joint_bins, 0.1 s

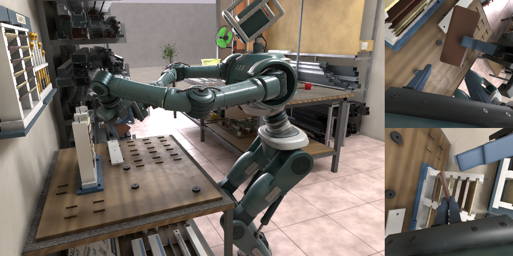R joints 92 13 -99 85 -140 41 -39, 617 102 231, 71 50 -50, 25 48 84, 4. L joints 84 25 -59 44 -81 104 156, 593 184 241, -16 -52 -84, -68 -56 48, 74. Torso joints 296. Base. Camera 461 1188 532, -11 -95 -30, -99 13 -3

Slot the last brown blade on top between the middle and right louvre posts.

135 129 127 122 139 134 135 0 129 128 128 127 128 129 128 170 126 128 128 128
